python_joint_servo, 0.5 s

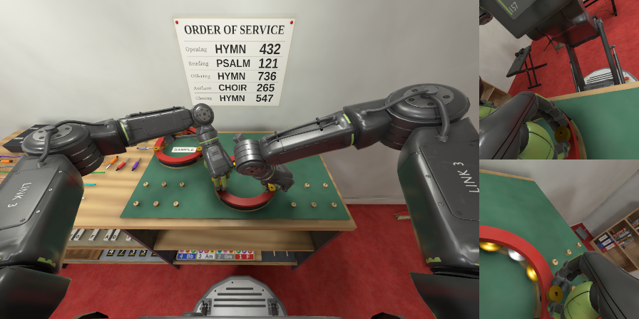R joints 104 17 -112 113 83 -103 160, 407 -108 71, 0 1 -100, 41 -91 -1, 18, tips 14 29 124, 23 63 125, 6 62 124, -10 43 56, -22 41 51. L joints 90 26 -97 80 128 -88 -99, 424 76 72, 0 -1 -100, 87 50 -1, 19, tips 13 -31 123, 24 -64 125, 6 -65 125, -10 -43 55, -22 -42 50. Torso joints 347. Base. Head 0 46. Camera 104 0 517, 70 0 -72, 0 -100 0
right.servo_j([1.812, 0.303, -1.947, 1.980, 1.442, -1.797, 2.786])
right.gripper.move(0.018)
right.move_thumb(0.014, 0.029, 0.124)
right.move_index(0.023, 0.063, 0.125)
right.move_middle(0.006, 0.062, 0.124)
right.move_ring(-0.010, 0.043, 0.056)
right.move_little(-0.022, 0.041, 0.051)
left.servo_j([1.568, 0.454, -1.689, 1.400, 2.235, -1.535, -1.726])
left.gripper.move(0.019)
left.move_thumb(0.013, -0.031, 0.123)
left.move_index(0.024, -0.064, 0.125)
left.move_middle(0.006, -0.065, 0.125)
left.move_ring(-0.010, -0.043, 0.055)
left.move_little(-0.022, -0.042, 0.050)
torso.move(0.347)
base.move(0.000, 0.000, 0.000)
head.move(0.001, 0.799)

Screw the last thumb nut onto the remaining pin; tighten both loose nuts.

right.servo_j([1.823, 0.316, -1.953, 2.010, 1.404, -1.776, 2.722])
right.gripper.move(0.020)
right.move_thumb(0.014, 0.027, 0.124)
right.move_index(0.023, 0.064, 0.125)
right.move_middle(0.006, 0.063, 0.124)
left.servo_j([1.574, 0.479, -1.688, 1.430, 2.233, -1.491, -1.634])
left.gripper.move(0.021)
left.move_thumb(0.013, -0.029, 0.123)
left.move_index(0.024, -0.065, 0.125)
left.move_middle(0.006, -0.066, 0.125)
left.move_little(-0.021, -0.042, 0.050)
